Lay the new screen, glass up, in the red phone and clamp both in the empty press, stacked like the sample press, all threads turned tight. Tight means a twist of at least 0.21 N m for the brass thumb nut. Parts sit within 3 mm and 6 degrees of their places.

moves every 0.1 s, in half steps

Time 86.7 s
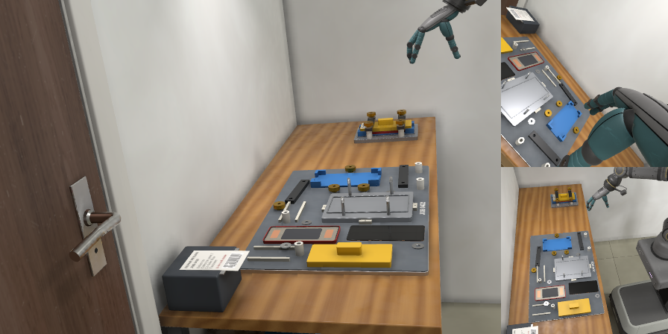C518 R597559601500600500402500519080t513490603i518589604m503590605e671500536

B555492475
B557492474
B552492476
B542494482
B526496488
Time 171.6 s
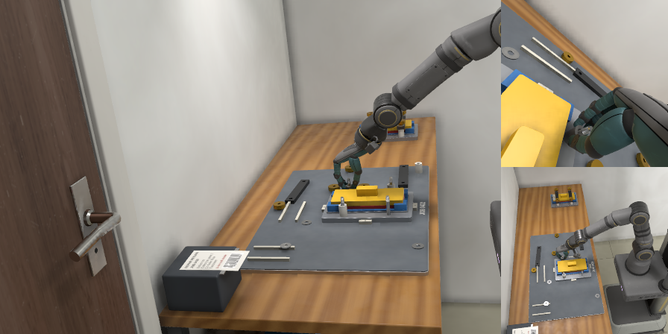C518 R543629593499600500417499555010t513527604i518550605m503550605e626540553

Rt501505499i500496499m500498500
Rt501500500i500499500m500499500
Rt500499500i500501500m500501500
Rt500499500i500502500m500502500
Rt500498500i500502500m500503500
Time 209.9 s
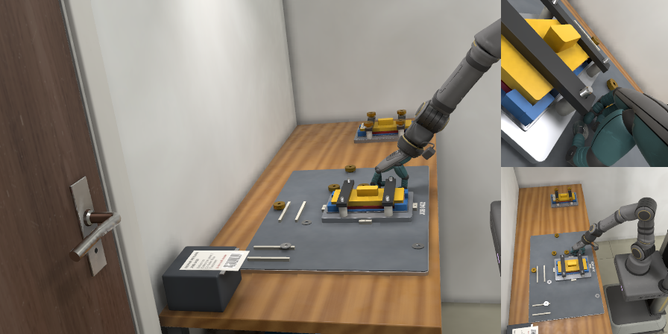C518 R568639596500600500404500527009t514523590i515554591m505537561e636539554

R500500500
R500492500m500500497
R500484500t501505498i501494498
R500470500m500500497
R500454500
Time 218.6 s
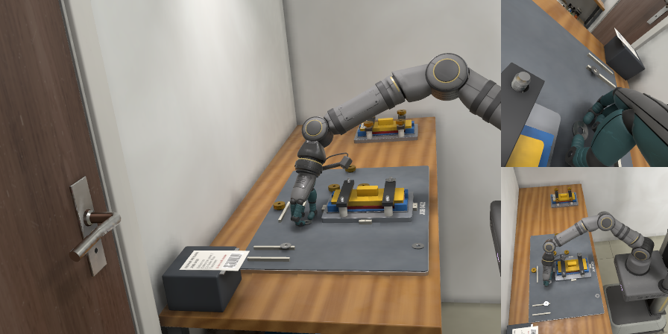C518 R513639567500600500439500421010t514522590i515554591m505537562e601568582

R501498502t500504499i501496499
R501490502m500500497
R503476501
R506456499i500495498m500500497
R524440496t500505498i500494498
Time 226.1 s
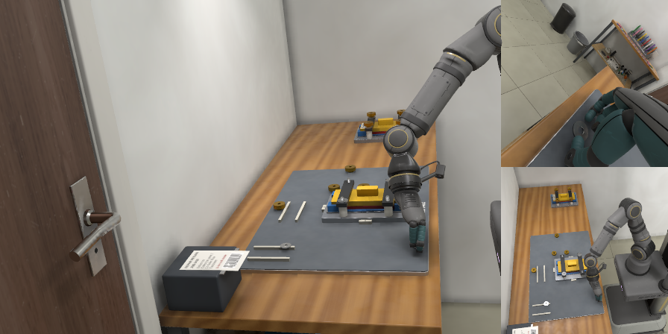C518 R566639522500600500487500401013t514521591i514559591m505536562e625544568

hold
Rt500502500i500496501
Rt500502500i500496501
Rt500502500i500496501
Rt500503500i500495500
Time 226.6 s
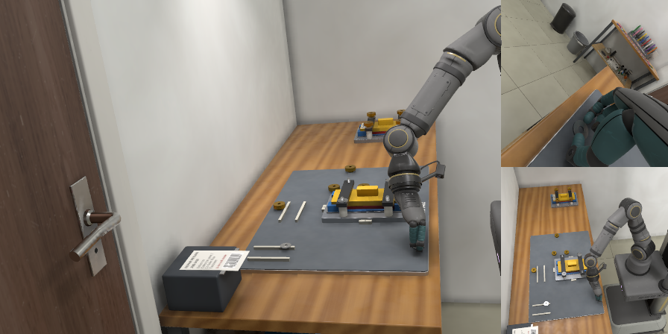C518 R566639522500600500487500401009t514524591i514555592m505536562e625544568

hold
Rt500499499i500499499
Rt500501498i501496498m500500499
Rt500504498i501494498m500500497
R501500502
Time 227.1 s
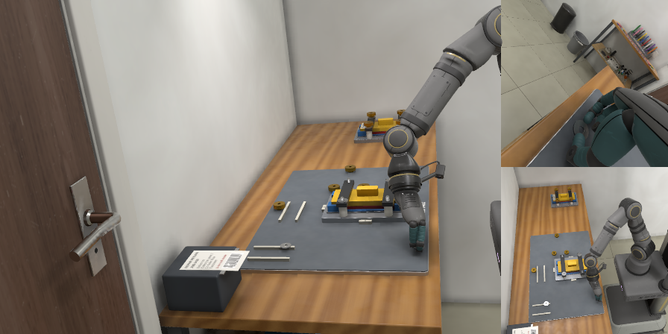C518 R566639522500600500487500401009t514524590i515555591m505537560e625544568

R501492502m500500497
R500484504t501505498m500500497
R499466507i501494498
R496450517t501506498m500500497
R492442547497496499500
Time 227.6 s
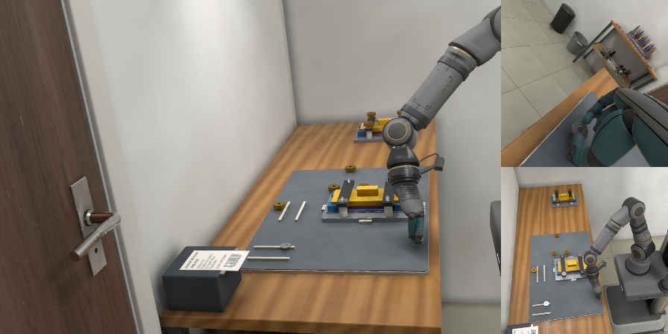C518 R565634523500600500487500401009t515524591i515554592m505537556e627542565

R485440582499492498500
R476438617499488498500m500500498
R473440635500488500500
R474450637500488500500
R477466629500488500500m500501498
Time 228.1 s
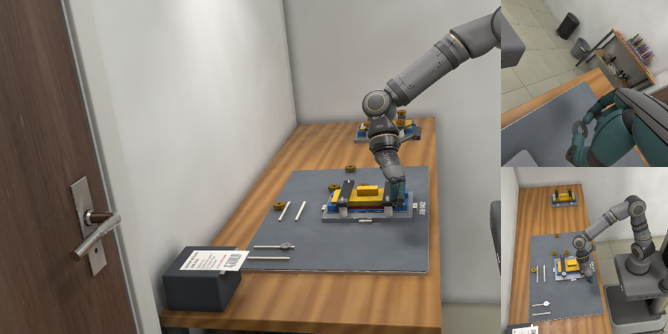C518 R561624542500600500493500400009t515524591i515554592m505537554e630543568

R481484604
R486496575502494499500
R491502545502496499500
R495502524
hold
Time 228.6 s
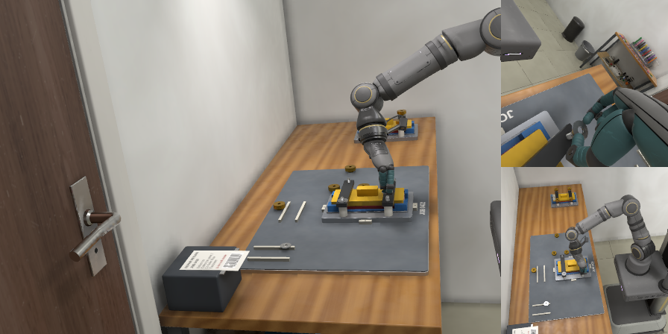C518 R559622557500600500498500400009t515524591i515554592m505538553e628546575

hold
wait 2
R500502500
R501506502
R501512502
R501516502
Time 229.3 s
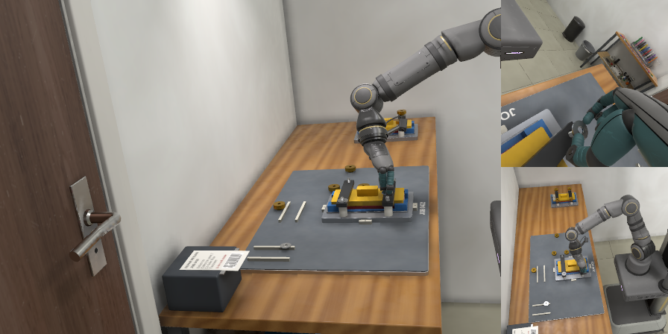C518 R559623558500600500498500400009t515524591i515554592m505538553e628547576

R500514500
R499512498
R498508501
R499504503
R499502503
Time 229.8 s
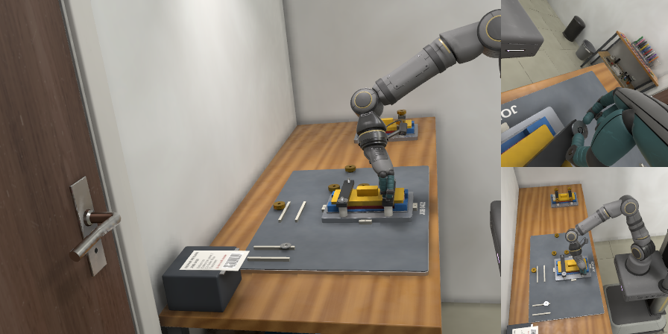C518 R559625558500600500498500400009t515524591i515554592m505538553e627547577

R500502500
R500504500
R500506500
hold
hold
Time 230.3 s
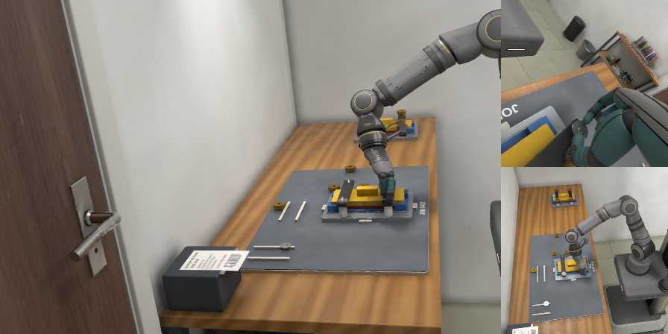C518 R559626558500600500498500400009t515524591i515554592m505538553e627547577

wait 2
R500504500t500503499i500497499
R500506500t499500500i500499500
Rt500499500i500501500
R500504500t500498500i500502500
Rt500497500i500503500
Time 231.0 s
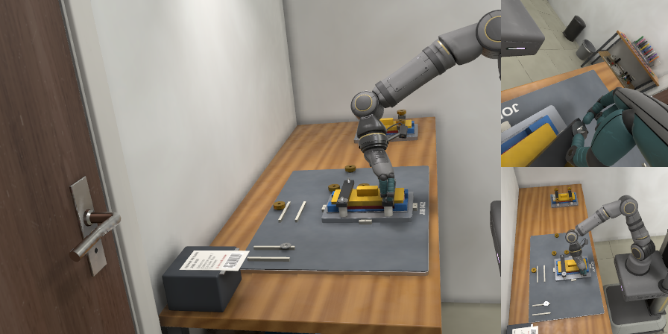C518 R559627557500600500498500400010t514523591i515555592m505538553e627548577

R498496501t499493500i499508499m500499504
R496474500t499494501i499507500m500498506
R485454496498504501500t499496500i499505500m500499507
R452456485498512501500m500500505
R414472471500522500500t500499499m500501504
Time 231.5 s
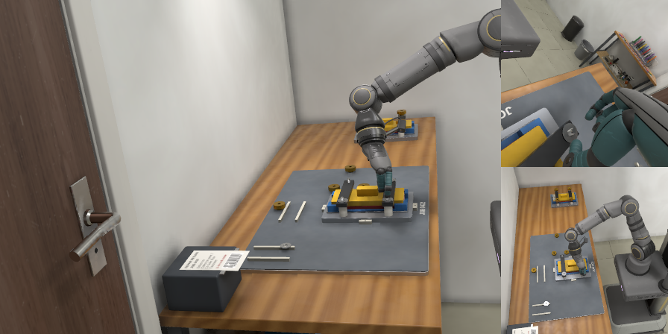C518 R557622557500600500496500400020t514517591i514562592m505536560e627547576

R381494460500530500500
R360508453500536500500
R350514449500540500500m500500501
R346516446500540500500
R344516445500542500500
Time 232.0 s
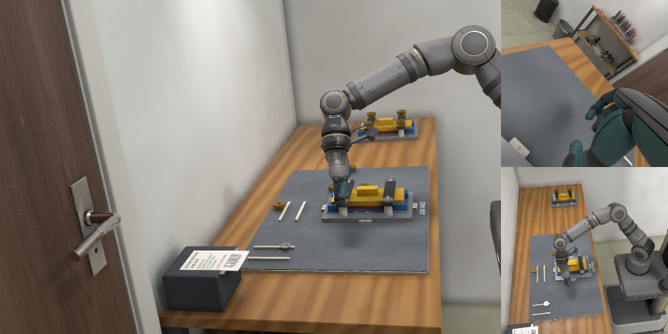C518 R532622548501600500474500403021t514516590i514562592m505537562e611555577

R348516445501540502500
R360514451501538502500
R375512456501534502500
R403510467499526503500
R431506475499518503500
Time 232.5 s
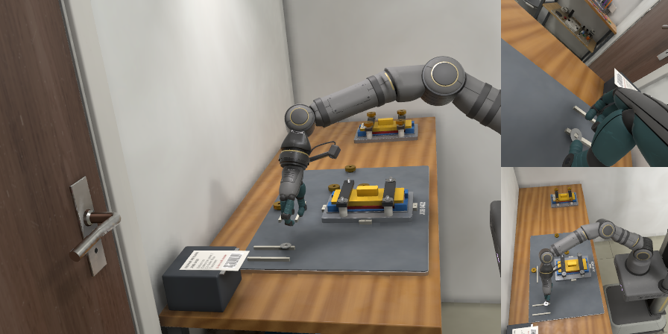C518 R506625539501600500452500412021t514516590i514562592m505537562e592568569

R458504488501512502500
R475502493
hold
hold
hold
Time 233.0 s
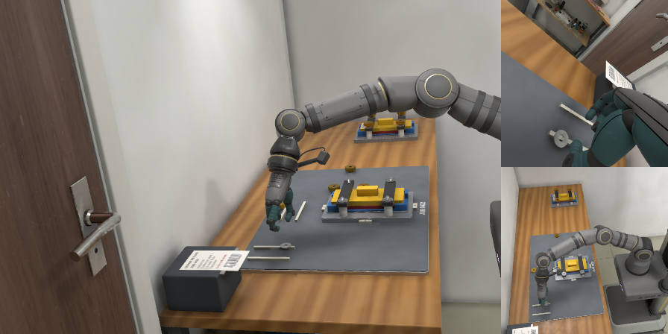C518 R500626537501600500448500415021t514516590i514562592m505537562e589572565

hold
hold
hold
R501498502
R503498501
hold
hold
R501498502
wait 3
R500514500
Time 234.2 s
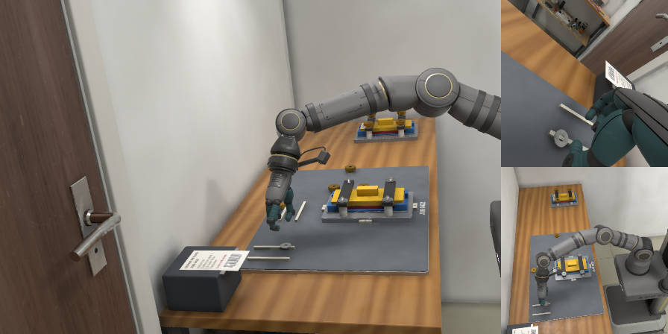C518 R500626537500600500448500415021t514516590i514562592m505537562e589572566

R500532500499500503500
R500550500
R500560500
R500554500
R500544500
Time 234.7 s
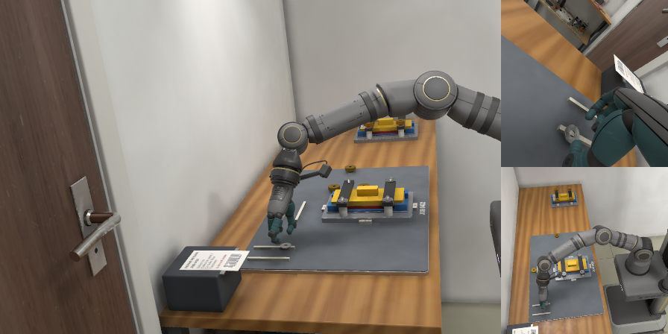C518 R500634537500600500448499415021t514516590i514562592m505537562e588574567

R501526502
hold
hold
hold
hold
Rt500503500i500497500
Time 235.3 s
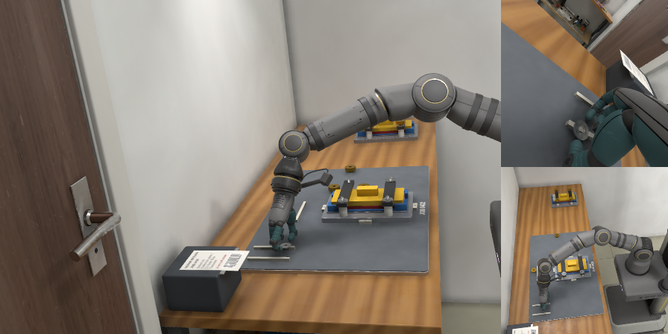C518 R500638537499600500448499415021t514516590i514562592m505537562e588575567

Rt501505500i501495500
Ri501495500
Rt500503500i500495500
Rt500502500i500495500
Rt500502500i501495500
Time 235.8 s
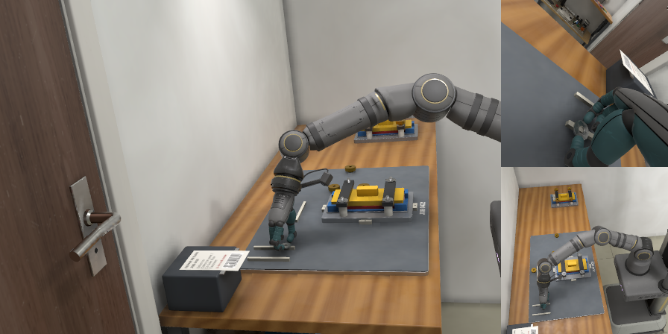C518 R500638537499600500448499415012t514521590i514555592m505537562e588575567

Rt500502500i501495500
Rt501503500i501495500
Rt500500499i500499499
Rt500503499i500497498m500500499
Rt500505498i500496497m500500497
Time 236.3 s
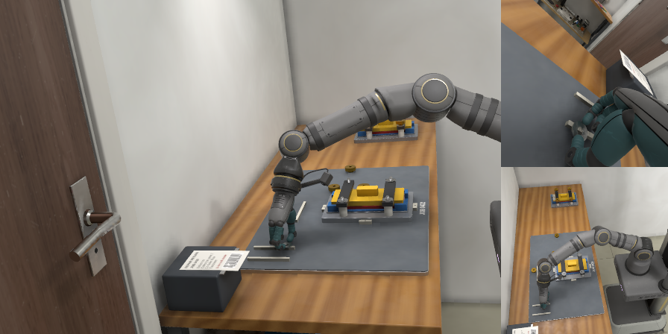C518 R500637537499600500448499415010t514522591i515553592m505537562e588575567

R500492500
R501484502t500506498i501494498m500500497
R504468505m500500497
R510456513500498500500
R529454538500496500500
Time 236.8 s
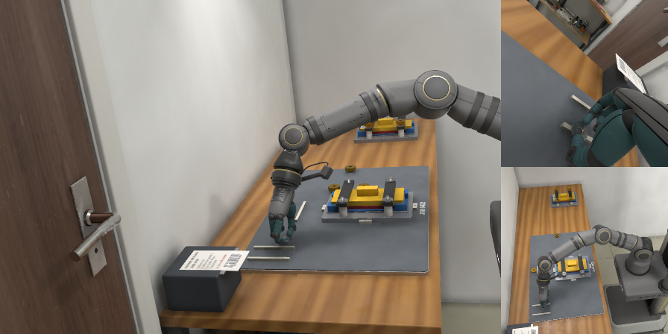C518 R501633538499600500448499415009t514523591i515553592m505537557e589573567

R549460564500492500500m500500497
R570468594500490500500
R584474610499488498500
R592478619499486498500m500500498
R596478622499486498500
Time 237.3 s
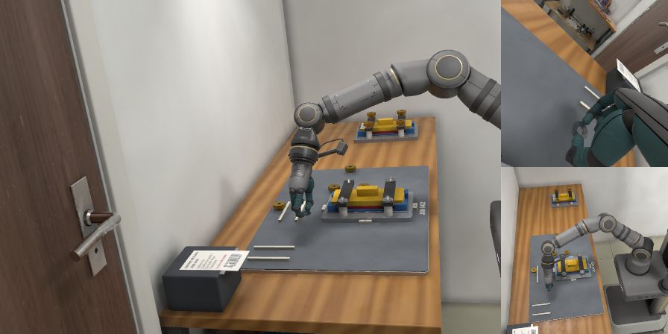C518 R514627556499600500454499411009t514523591i515553592m505537554e599565577

R596478624500486500500
R596478624500486500500m500501499
R596478624500486500500
R594480623499486498500
R585482614499486498500
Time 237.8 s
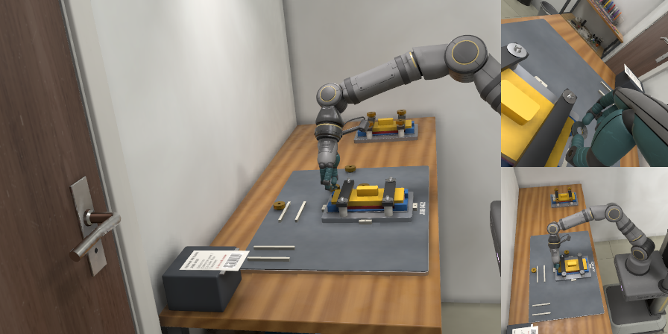C518 R533623580499600499462499407010t514523591i515553592m505538553e613560585

R575486600501488497500
R558492575501490497500
R541498554
R524502531500496500500
R512502519
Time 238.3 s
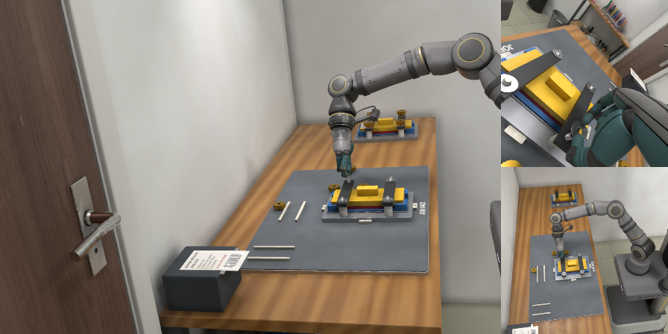C518 R542622592499600500467499406010t514523591i515553592m505538553e618560589

R506502508
hold
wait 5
R499500498
hold
hold
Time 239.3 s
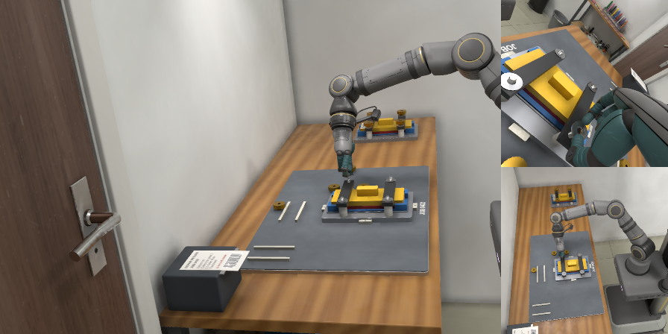C518 R543623593499600500467499405010t514523591i515553592m505538553e619560589

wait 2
R500502500502500499500
R499506503
R499510503501500497500
R499512503
R500510500
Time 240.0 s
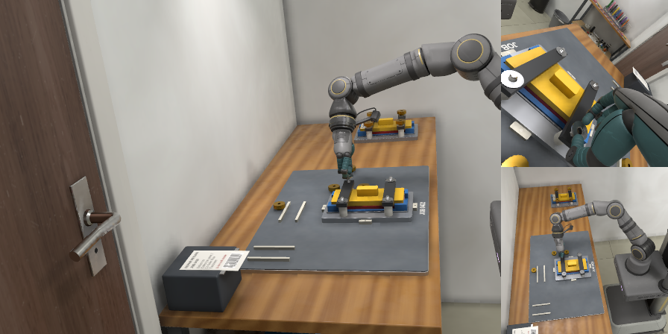C518 R542624593500600500467500405010t514523591i515553592m505538553e618560589

R499508498
R500506500
R501504502
R501504502
R500504500
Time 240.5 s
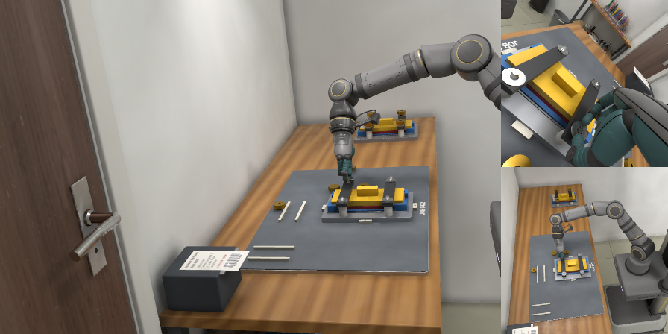C518 R543625593501600500467500405010t514523591i515553592m505538553e618561590

R499504498
R500504500
R500504500
hold
hold
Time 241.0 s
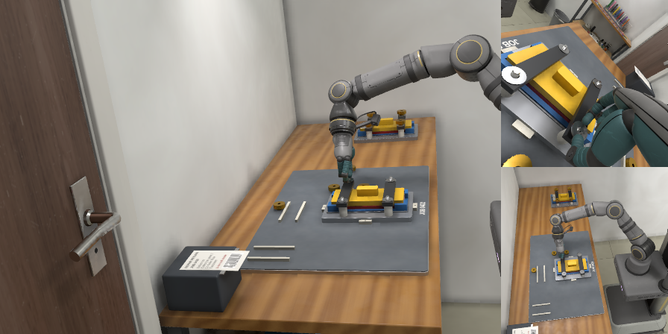C518 R543626593501600500467500405010t514523591i515553592m505538553e618561590

hold
hold
R500502500t500503498i501497499
R500506500t499500500i500499500
Rt500499500i500501500
Rt500498500i500502500
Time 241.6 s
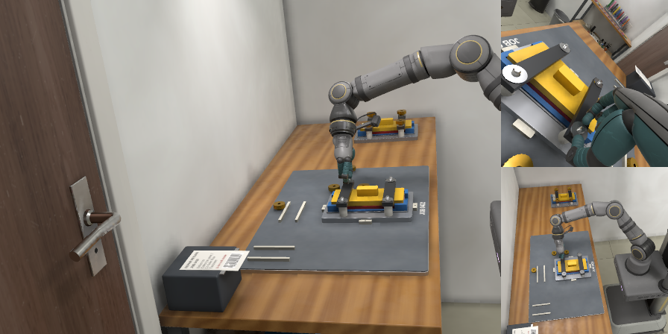C518 R543627593501600500467500405010t514523591i515553592m505538553e618561590

Rt500497500i500503500
R500498500t500493501i499508500m500499504
R498484501t500494499i499508499m500499506
R497470503m500499507
R493462518500502500500t499499499m500500505
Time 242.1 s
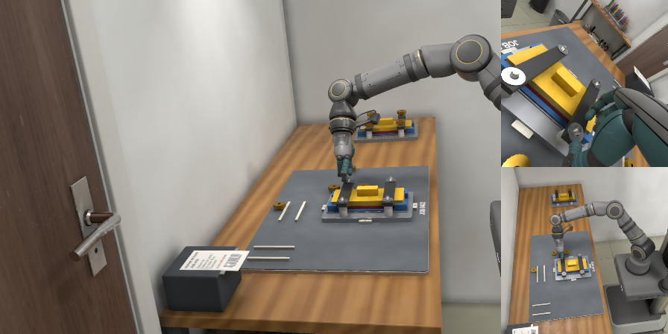C518 R542625593501600500467500405021t514516591i514562592m505536558e618561590

R487466531500504500500m500500504
R487478531
R492488521
hold
hold
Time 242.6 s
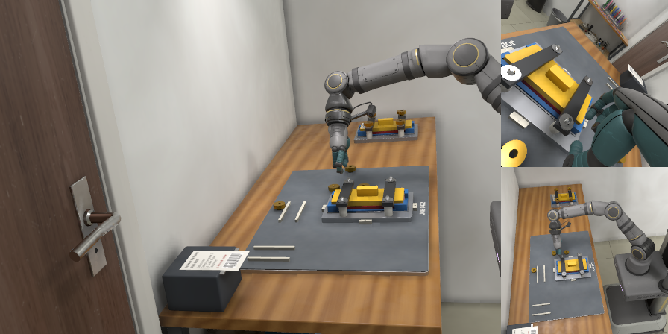C518 R541621598501600500466500406021t513516590i514563592m505536562e616563590

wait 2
Rt501500501i500501502m500500501
Rt501496507i500506508m499501510
Rt502487513i501516513m499509527
Rt500479512i505522510m499533539
Rt501478506i504519504m501550532
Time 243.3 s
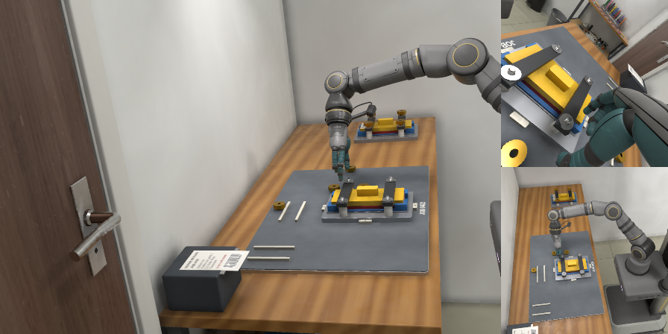C518 R541621598501600500466500406055t514500604i516583605m504553597e616563590

Rt498486501i503508501m501538517
Ri503503500m501523502
Rt498498499m500511499
Ri502501500
Rm500504500
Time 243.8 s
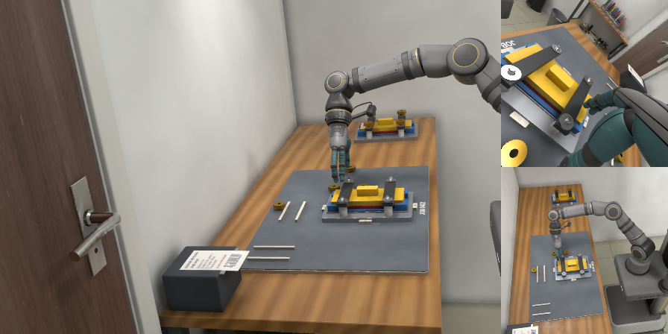C518 R541621598501600500466500406080t513490603i520589604m505589605e616563590

R499498503t500508501i500496501m500494500
R496492506t500514501i500491501m500487500
R495488513t500516501i500488500m500487500
R492488521500502500500t500513500m500488500
R488492529500504500500t500512500i500492499m500488500
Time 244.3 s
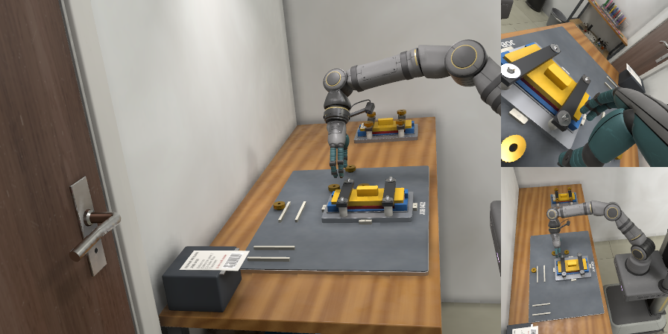C518 R540619600501600500465500406055t513507604i520576605m505574605e615564590

R485502537500504500500t500507500i500489500m500489500
R482512540500506500500t500505500i500494500m500495500
R482516540i500495500m500497500
R485518537501504502500i500499500m500499500
R488516533501504502500t500505500i500497500m500497500
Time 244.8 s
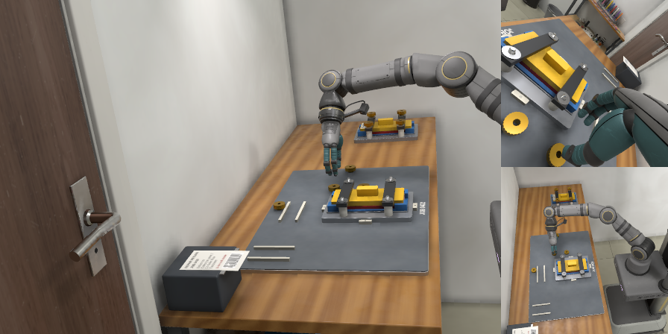C518 R537621607500600500463500407040t513514604i520567605m505565605e611570592

R489514526t500501500m500499500
R492510521t500504500m500498500
R494508516500502500500t500498500m500501500
hold
hold
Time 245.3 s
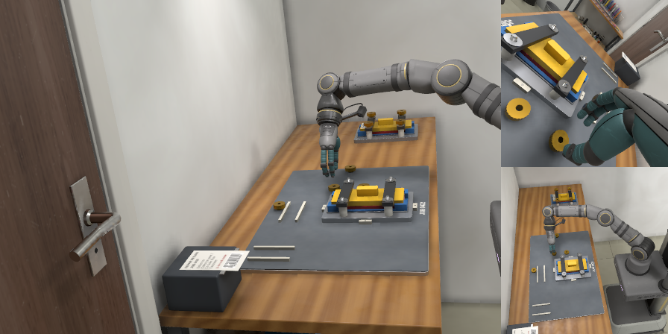C518 R535623610500600500461500408037t513515604i520565605m505565605e608574594

Rt500499500
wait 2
R500514500
R500530500
R500550500
R500560500
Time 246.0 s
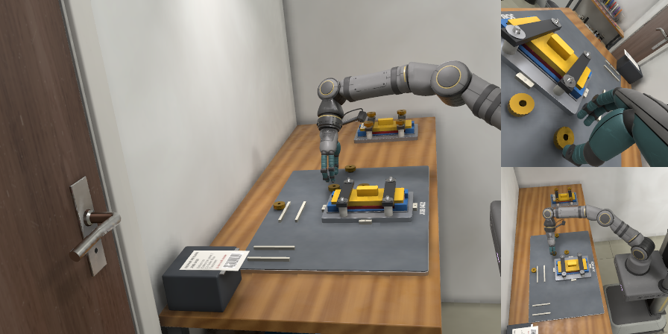C518 R535628611500600500461500408038t513514604i520565605m505565605e608575594

R500556500
R500544500
R500526500
hold
R500504500
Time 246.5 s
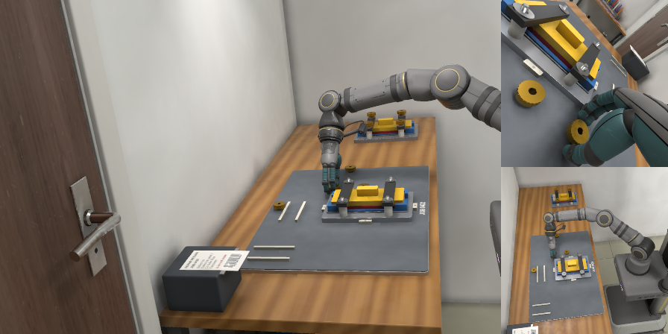C518 R535635611500600500461500408038t513514604i520565605m505565605e608577595

hold
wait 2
Rt500505500i500495500m500495500
hold
Ri500495500
Rt500504500i500495500m500495500
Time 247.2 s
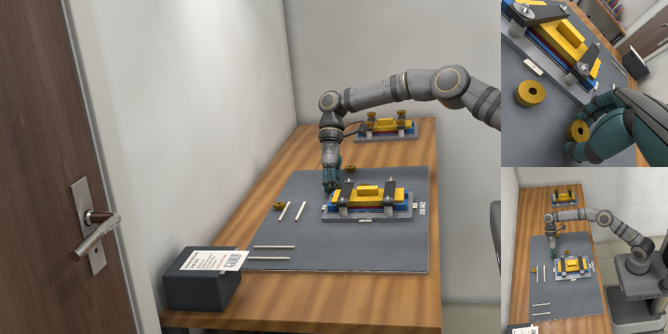C518 R535635611500600500461500408029t513518604i520560605m505560605e608577595

Rt500504500i500496500m500495500
Rt500504500i500495500
Rt500499500i500498500m501500500
Rt500505499m500498499
Rt501511497i499497499m500496498
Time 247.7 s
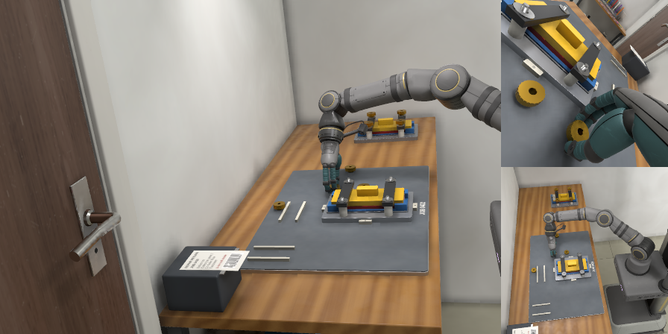C518 R535635611500600500461500408025t513519605i520557605m505557605e608577595

Rt501513497i499496499m500495498
R500492500t501509498m500496499
R500478500t501509498i500495499m500495499
R503456492502492499500
R510432478502478499500
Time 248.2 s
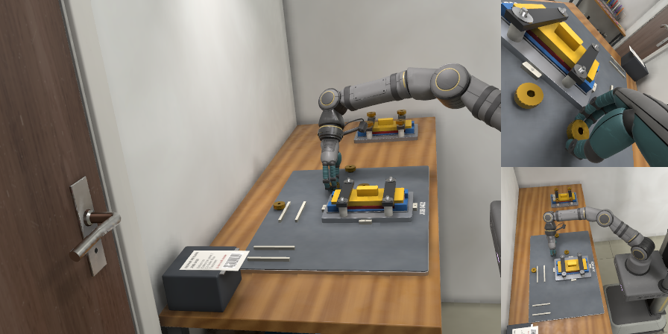C518 R535633610500600500462500408023t513521604i520557605m505557605e608576595

R517420458500458500500
R526416439500438500500
R530430428499426498500
R532452428499424498500t501511498i499495499m500494498
R530474437499434498500t501513497i499494498m500493497
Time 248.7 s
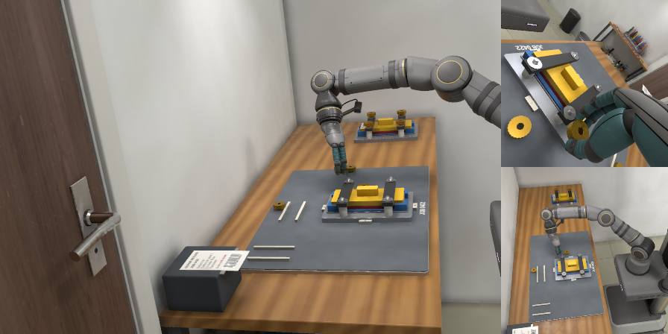C518 R540619600500600501498501400023t513521604i520557605m505557605e607571590

R523492453499450498500
R515500468500466500500
R507502482500480500500
hold
R503500497t501509498i499496499m499495499
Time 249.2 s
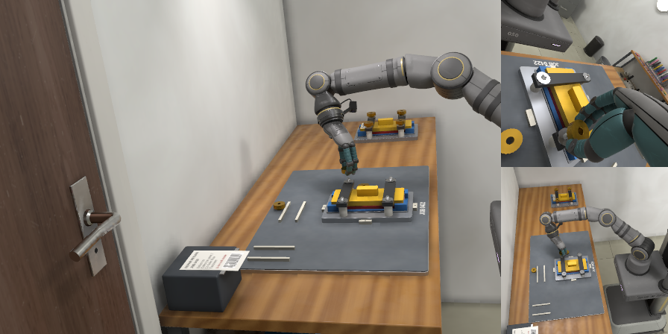C518 R543618594500600501522501402022t513521604i520556605m506557605e606569588

hold
hold
R500500500t500509498
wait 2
R500502500
R500506500
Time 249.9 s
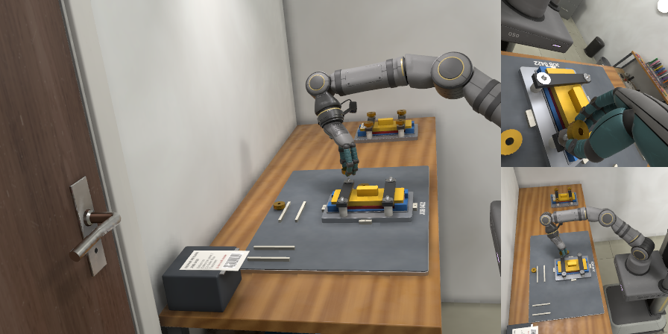C518 R543618593500600501522501403023t513521604i520556605m505557605e606569588

R500508500498500501500
R500512500
R500514500
R500516500
R500514500
